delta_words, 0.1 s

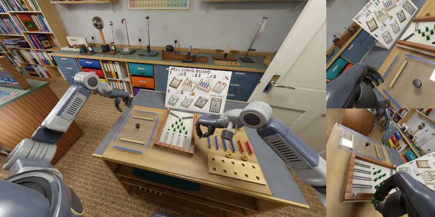R 180 436 325, -4 100 3, -69 -5 72, 3, tips 15 36 123, 24 53 125, 6 54 125, -10 42 56, -22 41 52. L -218 413 490, 0 100 0, -60 0 -80, 39, tips 15 -20 124, 21 -74 125, 4 -74 125, -12 -74 122, -28 -76 109. Base. Camera 564, 0 65 76, 100 0 0

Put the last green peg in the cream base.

R left 43 down 3 away 30 tipaway 0 close 3t501510497i498495498m500496498r500500500l501500501 L right 0 open 1t500500500i500500500m500500500r500500500l500499500 B500500500
